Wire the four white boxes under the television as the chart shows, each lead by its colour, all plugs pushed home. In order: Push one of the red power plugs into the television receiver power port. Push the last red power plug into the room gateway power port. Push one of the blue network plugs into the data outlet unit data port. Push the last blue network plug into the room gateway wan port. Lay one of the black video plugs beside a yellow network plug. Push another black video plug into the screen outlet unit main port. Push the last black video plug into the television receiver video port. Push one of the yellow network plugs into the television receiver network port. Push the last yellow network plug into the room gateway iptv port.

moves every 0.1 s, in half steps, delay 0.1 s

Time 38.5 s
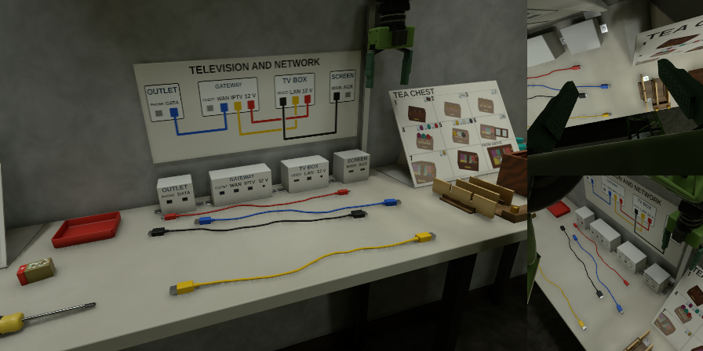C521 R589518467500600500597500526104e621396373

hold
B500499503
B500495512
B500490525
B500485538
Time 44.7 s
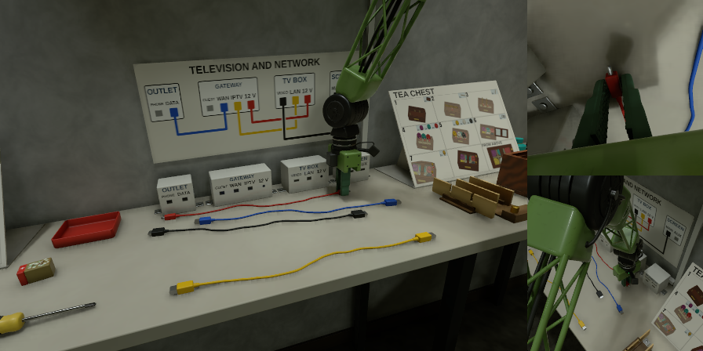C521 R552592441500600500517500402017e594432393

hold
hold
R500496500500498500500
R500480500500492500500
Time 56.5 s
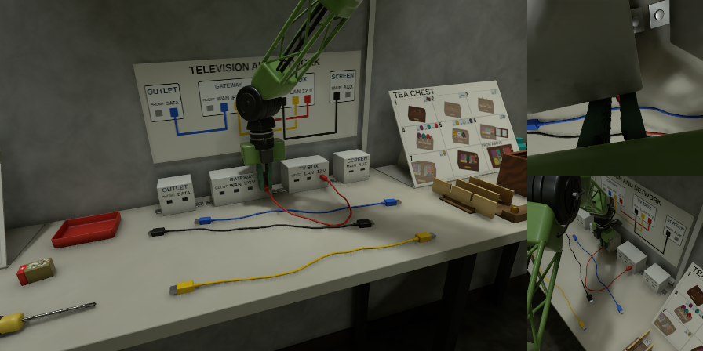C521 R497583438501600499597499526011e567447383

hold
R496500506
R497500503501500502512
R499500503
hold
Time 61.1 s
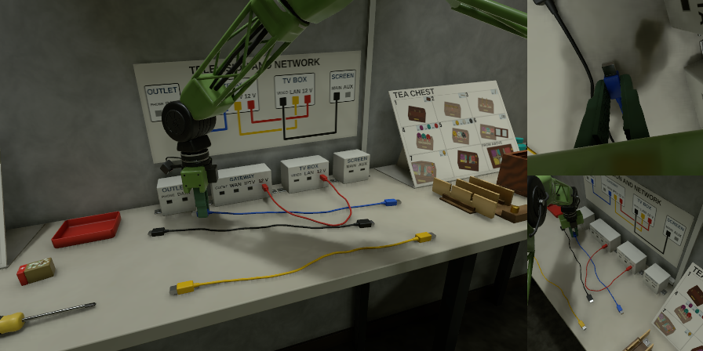C521 R459587411500600500501500600014e545462365

R479484498500568500500
R479492498500570500500
R478496501500570500500
R479498503500570500500
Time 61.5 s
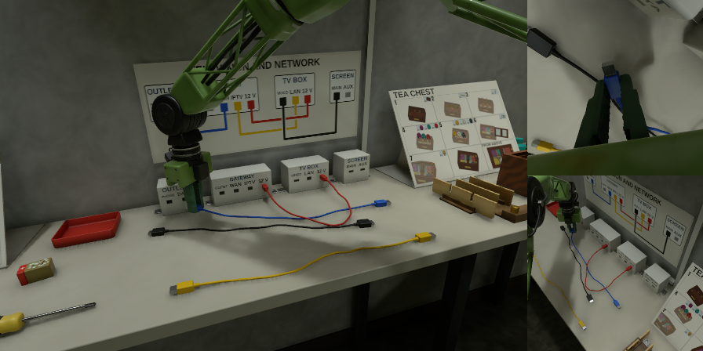C521 R454583411500600500553500585014e544463365

R478502505498570501500
R477504508500568500500
R476502515501566502500
R478504523501554502500
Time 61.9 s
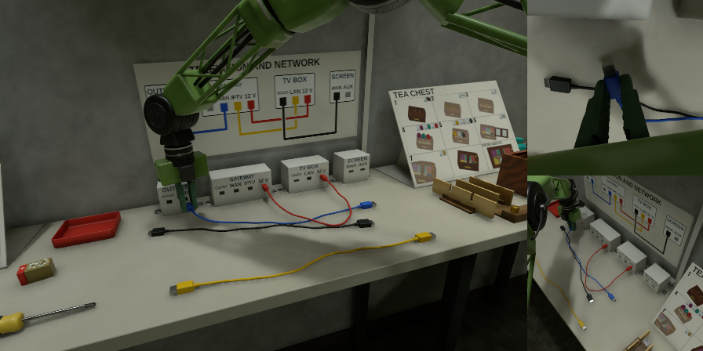C521 R449583412501600500588499548014e541468365

R483508534500534500500
R487508530500518500500
hold
hold
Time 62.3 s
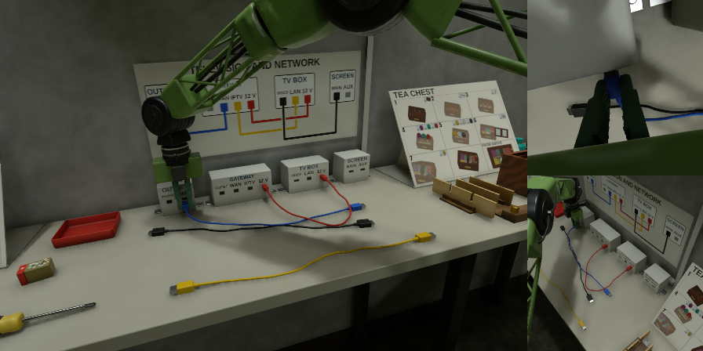C521 R446584418500600500596500527014e539475368

hold
hold
R499500503
R497500508
R498502510
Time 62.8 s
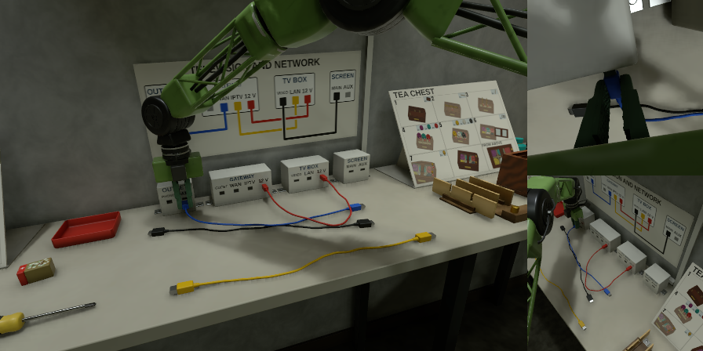C521 R446584418500600500596500526014e539475369

R498502510
R496500511
R496500511
R497498512
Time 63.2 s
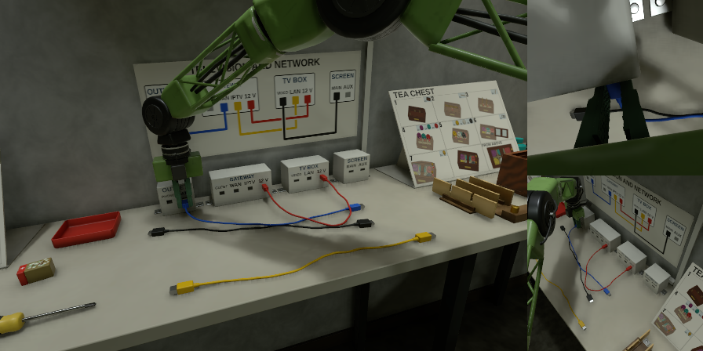C521 R445584420500600500596500527014e539477370

R496502515
R496502515
R495502513
R494502516
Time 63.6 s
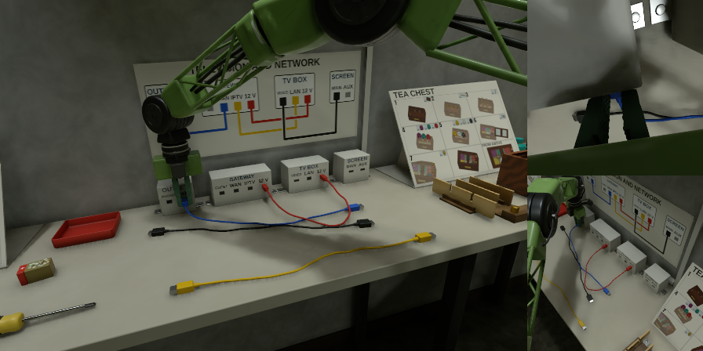C521 R445584422500600500596500526014e539479371

R493502519
R495502518
hold
hold
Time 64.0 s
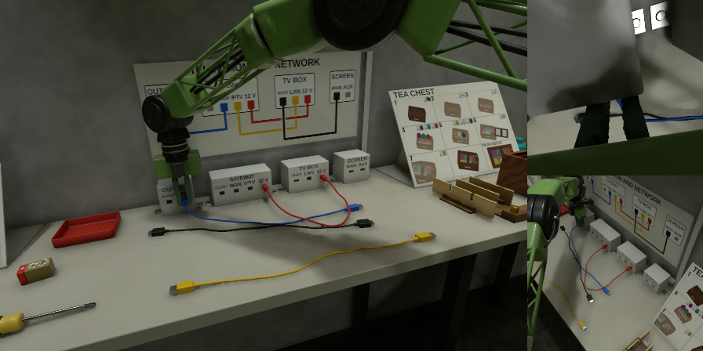C521 R444584423501600499596499526014e539481372

R496502506
R499502503501500502512
R499502503
hold
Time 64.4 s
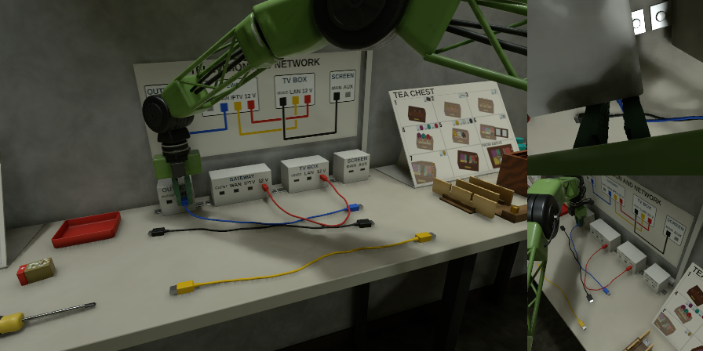C521 R444584424500600499597500526020e539480372

hold
R499496498
R503478497
R512458492502504499500
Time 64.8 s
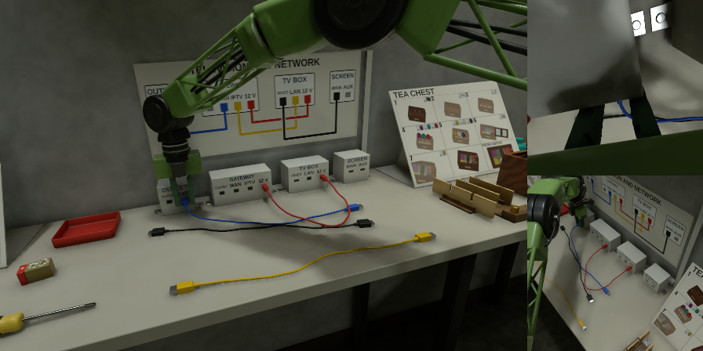C521 R444583424500600499596500526027e539480372

R549456491500518500500
R585468490500534500500
R611480493500546500500
R617494491500550500500
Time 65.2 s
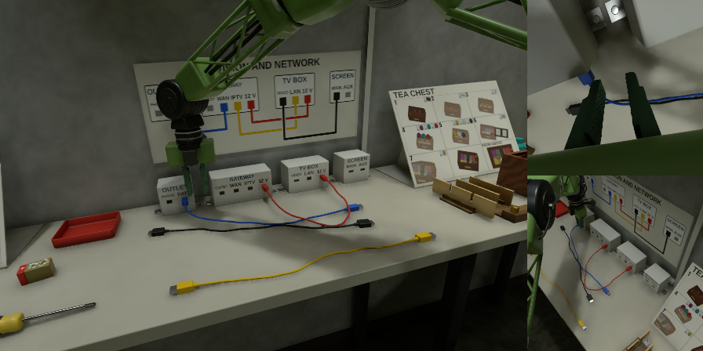C521 R454576422500600500599500513027e545465370

R621502491499550498500
R622500493499550498500
R622500493499550498500
R620502494500552500500
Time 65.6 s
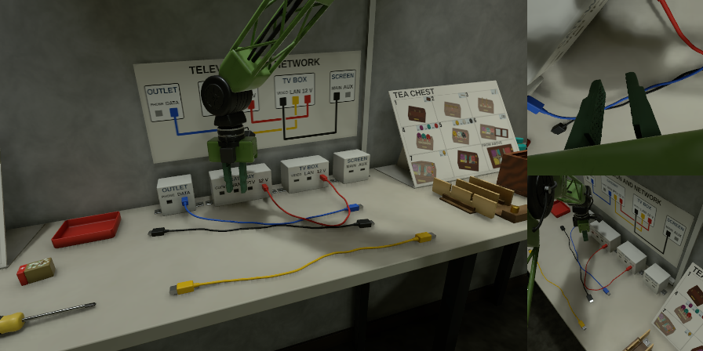C521 R482576420500600500596500472027e559446370

R620500494500552500500
R622500493499550498500
R622502493499550498500
R620502494499550498500
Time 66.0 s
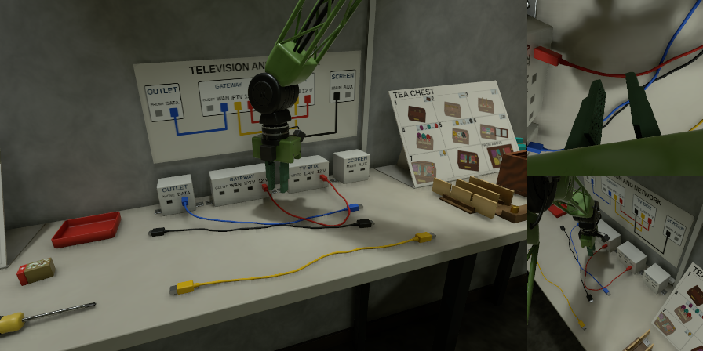C521 R509576419500600500579500438027e573432371

R620500494499550498500
R620504494499550498500
R618512493499550498500
R611518493499548498500
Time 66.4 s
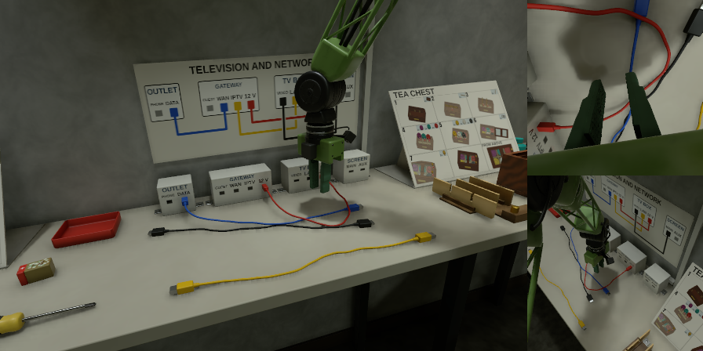C521 R531577418500600500554500416027e586422372

R588524495500540500500
R562524496500528500500
R530516498499514498500
R511506500
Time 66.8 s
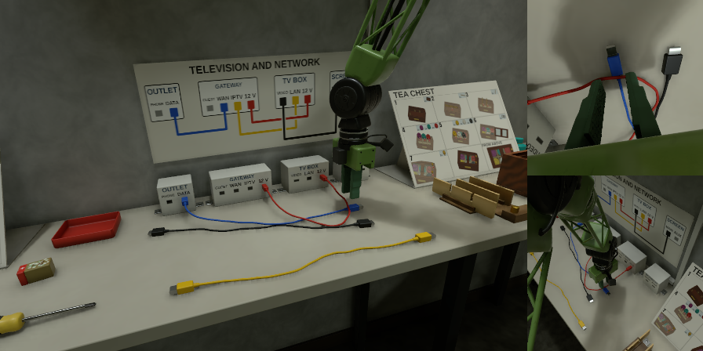C521 R551582416500600500526500403027e593419376

hold
R500500500500500500500
R501502502
R512512503500502500500
R524522504
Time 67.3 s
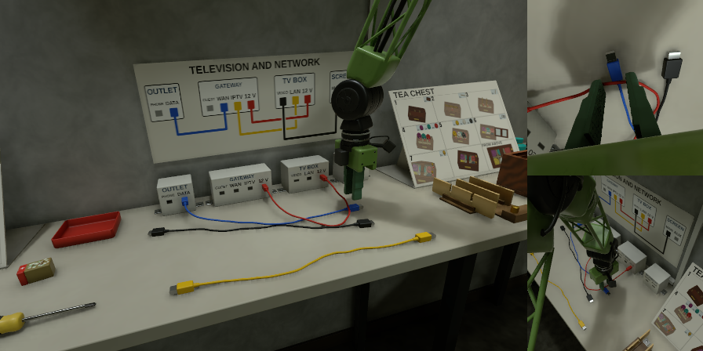C521 R552582416500600500525500403027e594419377

R521532503500502500500
R510538502
R498536501
R490526498
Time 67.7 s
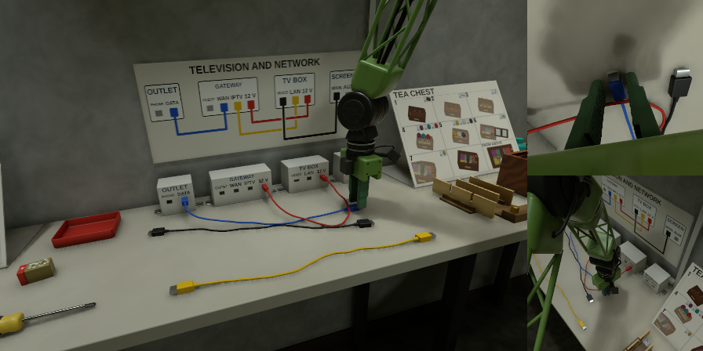C521 R555590417500600500524500403027e593422380

R482510495
R480504494
hold
hold
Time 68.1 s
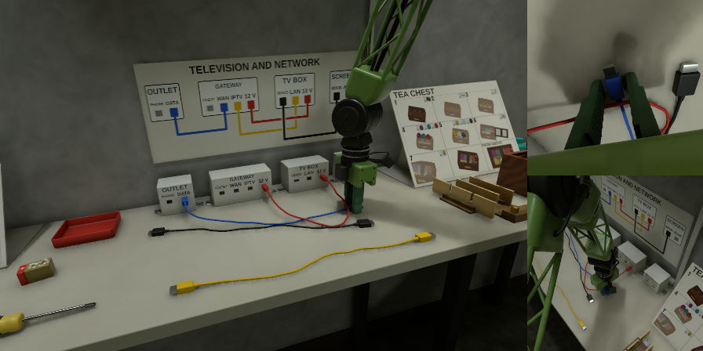C521 R552592416500600500524500403027e589425381

R500500500
hold
R498500501500500500473
hold
R500500500
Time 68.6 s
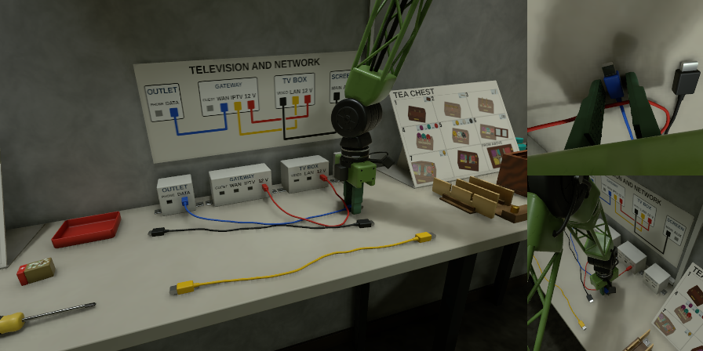C521 R552592416500600500524500403027e589425381

hold
hold
hold
hold
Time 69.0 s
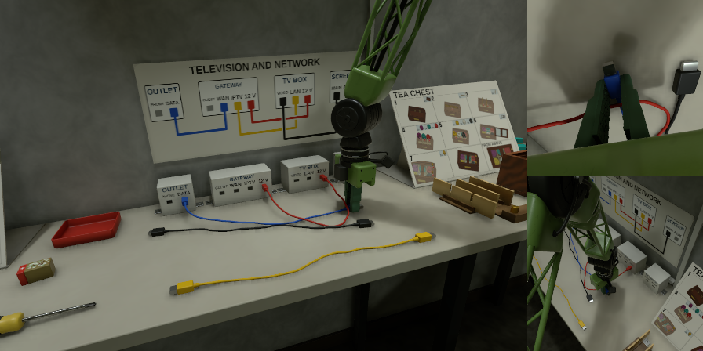C521 R552592416500600500524500403014e589425381

hold
R500484489500492500500
R498468477500480500500
R496464453500462500500
R488474435500446500500
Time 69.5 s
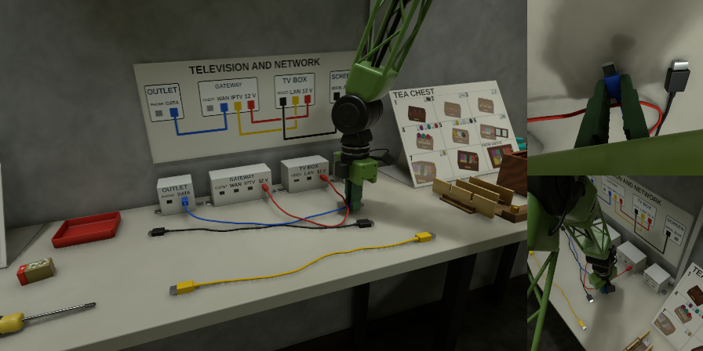C521 R552590415500600500528500404014e590422378

R464480426500436500500
R440484431500434500500
R413486445499438498500
R397488457497444499500
